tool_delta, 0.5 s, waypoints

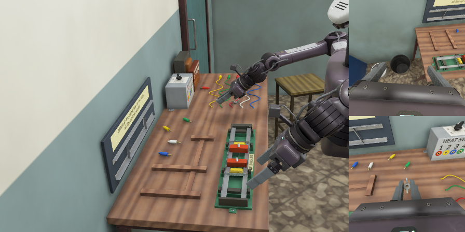R 149 736 1652, -77 61 17, 22 0 98, 16. L 156 552 797, -65 73 20, 37 8 93, 110. Base. Camera 854, -4 44 90, 100 9 0

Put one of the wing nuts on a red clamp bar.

R492392479552500461484 L500500500500500500500 B500500500
